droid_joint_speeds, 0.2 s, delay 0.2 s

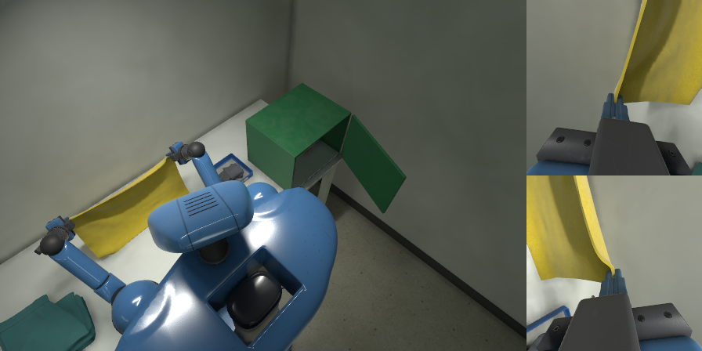R joints 9 32 107 20 -88 -96, 706 -239 1118, 77 22 -60, 61 -1 79, 3. L joints 13 34 102 25 -88 -101, 720 266 1117, 76 -26 -60, -62 2 -79, 3. Torso joints 662. Base. Camera -288 148 2270, 42 -43 -80, -72 -70 0

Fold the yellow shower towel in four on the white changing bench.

[-0.02, 0.07, -0.32, -0.01, 0.24, -0.07, 1.00, -0.04, 0.08, -0.33, -0.02, 0.23, -0.08, 1.00, 0.000, 0.000, 0.000, 0.00]
